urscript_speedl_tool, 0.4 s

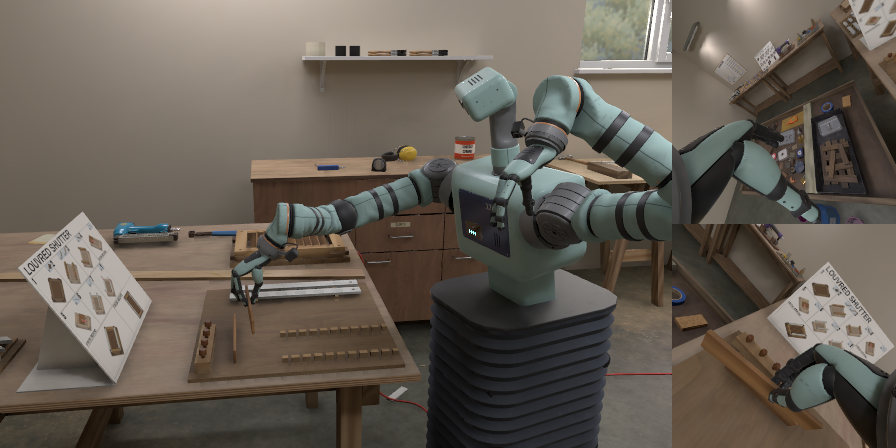R -197 514 1174, 0 100 0, -99 0 -13, 1, tips 12 31 105, 21 44 106, 6 46 105. L 285 241 881, 0 100 1, 74 -1 67, 81, tips 13 10 103, 18 -89 104, 3 -90 105. Base. Camera 1441, 0 28 96, 100 0 0

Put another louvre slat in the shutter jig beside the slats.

speedl(in_tool([-0.001, 0.001, -0.006, 0.00, 0.00, 0.00]), a=5) # right
rq_move(255) # right
set_thumb([0.000, 0.000, 0.000]) # right
set_index([0.000, 0.000, 0.000]) # right
set_middle([0.000, 0.000, 0.000]) # right
speedl(in_tool([0.000, 0.000, 0.000, 0.00, 0.00, 0.00]), a=5) # left
rq_move(0) # left
set_thumb([0.000, 0.000, 0.000]) # left
set_index([0.000, 0.000, 0.000]) # left
set_middle([0.000, 0.000, 0.000]) # left
set_base([0.000, 0.000, 0.000])
